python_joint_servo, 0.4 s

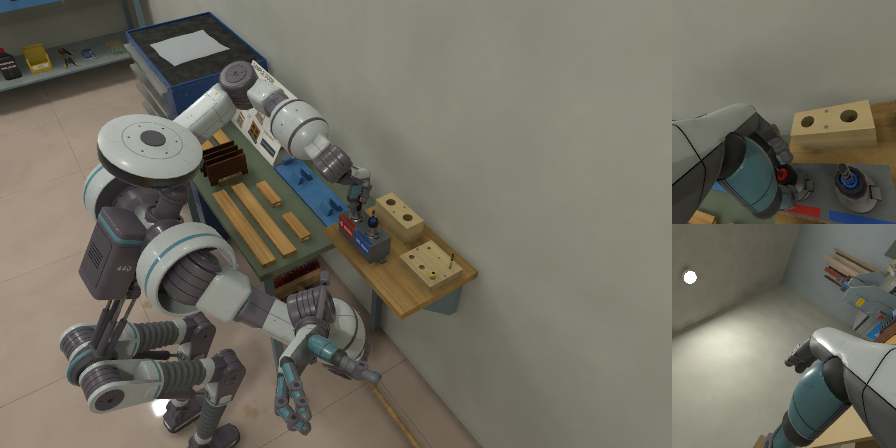R joints 77 33 61 139 -54 -59 67, 109 -776 450, 2 -99 16, -97 2 23, 119, tips 21 -14 152, 30 130 154, 6 130 154. L joints 148 7 -97 103 78 -98 118, 669 -180 137, -1 -1 -100, -91 -42 1, 32, tips 22 -32 153, 34 -83 155, 8 -84 154. Torso joints 277. Camera -142 -1094 1217, 45 57 -69, 78 -63 -1
right.servo_j([1.343, 0.569, 1.067, 2.428, -0.944, -1.030, 1.174])
right.gripper.move(0.119)
right.move_thumb(0.021, -0.014, 0.152)
right.move_index(0.030, 0.130, 0.154)
right.move_middle(0.006, 0.130, 0.154)
left.servo_j([2.591, 0.123, -1.699, 1.797, 1.368, -1.709, 2.060])
left.gripper.move(0.032)
left.move_thumb(0.022, -0.032, 0.153)
left.move_index(0.034, -0.083, 0.155)
left.move_middle(0.008, -0.084, 0.154)
torso.move(0.277)

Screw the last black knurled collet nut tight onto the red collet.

right.servo_j([1.343, 0.570, 1.064, 2.429, -0.945, -1.031, 1.175])
right.move_middle(0.006, 0.130, 0.155)
left.servo_j([2.618, -0.067, -1.786, 1.470, 1.776, -1.992, 2.748])
left.gripper.move(0.028)
left.move_thumb(0.021, -0.035, 0.153)
left.move_index(0.034, -0.080, 0.155)
left.move_middle(0.010, -0.087, 0.154)
